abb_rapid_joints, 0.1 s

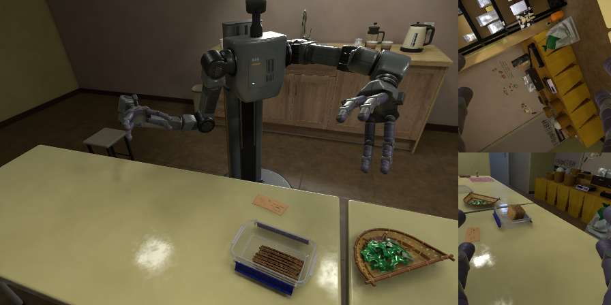R joints -17 3 90 110 -73 98 -164, 260 -597 304, 97 25 -8, 26 -96 11, 151, tips 22 -87 176, 22 87 176, -22 87 176, -22 -87 176. L joints 94 10 -76 56 98 -37 -37, 923 -165 476, 54 -75 -38, 11 51 -85, 151, tips 22 88 176, 22 -88 176, -22 -88 176, -22 88 176. Torso joints 604. Camera 1279 -617 799, -78 28 -55, 37 93 -5
T_ROB_R: MoveAbsJ [-17.2,3.5,90.2,109.9,-72.6,98.5,-164.3], vmax, fine, tool0;
T_ROB_R: g_MoveTo 151.3;
T_ROB_R: Set_thumb [22.1,-87.4,176.0];
T_ROB_R: Set_index [22.1,87.2,176.1];
T_ROB_R: Set_middle [-22.1,87.2,176.1];
T_ROB_R: Set_ring [-22.1,-87.2,176.1];
T_ROB_L: MoveAbsJ [93.7,9.9,-76.3,55.9,98.0,-37.3,-36.7], vmax, fine, tool0;
T_ROB_L: g_MoveTo 151.3;
T_ROB_L: Set_thumb [22.1,87.6,175.9];
T_ROB_L: Set_index [22.1,-87.7,175.9];
T_ROB_L: Set_middle [-22.1,-87.7,175.9];
T_ROB_L: Set_ring [-22.1,87.7,175.9];
Set_torso [603.7];

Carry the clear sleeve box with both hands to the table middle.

T_ROB_R: MoveAbsJ [-17.2,3.8,90.3,110.0,-72.5,98.4,-163.8], vmax, fine, tool0;
T_ROB_L: MoveAbsJ [95.9,9.1,-77.8,54.0,102.4,-39.9,-35.3], vmax, fine, tool0;
Set_torso [600.0];
